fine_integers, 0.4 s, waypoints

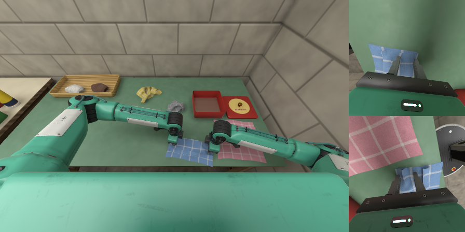R 365 -202 14, 0 0 -100, -97 23 0, 36. L 409 -1 14, 0 0 -100, 97 -23 0, 37. Base. Head 0 54. Camera 126 -1 661, 58 0 -81, 0 -100 0
36516,-20151,1369,-19435,24670,-58,3604,40899,-67,1358,-24616,-19474,-53,3715,0,0,0,22,9485

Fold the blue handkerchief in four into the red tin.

36106,-20048,1078,-19392,24673,-133,2590,40407,75,1083,-24620,-19489,-45,2642,7,-67,-1,30,9484
